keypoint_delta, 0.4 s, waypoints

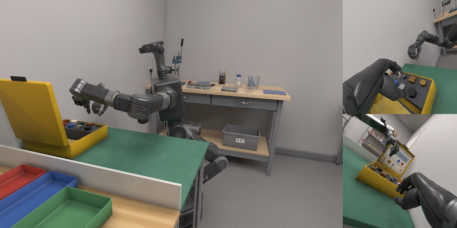R -486 426 1406, -25 75 -61, -31 -66 -69, 12, tips 15 34 124, 21 62 125, 4 61 125, -13 61 121, -28 63 109. L -456 320 1144, 0 92 39, 50 34 -79, 46, tips 15 -16 124, 24 -77 126, 6 -77 126, -10 -40 66, -22 -39 59. Base. Camera 1307, 1 29 96, 100 -2 0

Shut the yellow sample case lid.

R488525449498496496501502502t500503499i500497499m500497499r500498500l500498500 L508493464515491530492484520t500501500i500499500m500499500r500500499l500500500 B500500500
